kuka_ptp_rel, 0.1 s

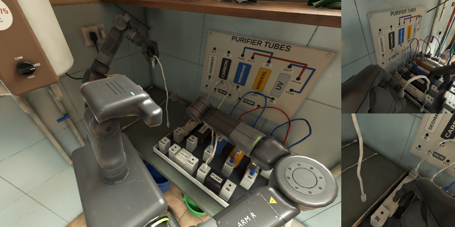R joints 121 14 -92 107 -94 55 -101, 387 149 1067, -18 31 -93, 87 50 0, 30, tips 15 24 124, 24 69 126, 7 69 125, -10 40 66, -21 39 60. L joints 147 73 -93 74 131 -101 18, 371 400 1279, -17 -57 -80, -96 29 0, 1, tips 15 -36 124, 16 -60 126, 7 -45 62, -10 -43 56, -22 -42 51. Torso joints 238. Base. Camera 28 -249 1569, 43 63 -65, 82 -57 0

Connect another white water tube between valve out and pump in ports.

R: PTP_REL {A1 -0.90, A2 -2.18, A3 -1.10, A4 -0.92, A5 -1.91, A6 -0.42, A7 1.50}
R: GRIP(29.9)
L: GRIP(0.2)
